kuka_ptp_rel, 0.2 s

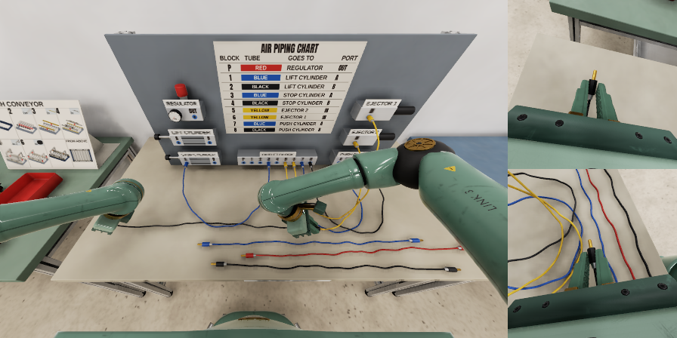R joints 86 16 -117 102 126 -132 56, 370 -189 871, -5 -66 -75, -100 10 -2, 12. L joints 66 65 -93 109 83 -124 6, 386 472 868, 0 67 -74, 100 0 0, 14. Torso joints 350. Base. Head 0 47. Camera 142 0 1386, 68 0 -73, 0 -100 0

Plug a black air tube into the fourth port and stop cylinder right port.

R: PTP_REL {A1 3.21, A2 -1.67, A3 -0.65, A4 7.06, A5 1.96, A6 -2.38, A7 1.95}
R: GRIP(0.2)
L: PTP_REL {A1 -0.55, A2 5.02, A3 -1.45, A4 12.03, A5 -1.37, A6 -3.92, A7 3.37}
L: GRIP(0.0)
SET_torso({t1 -0.9})
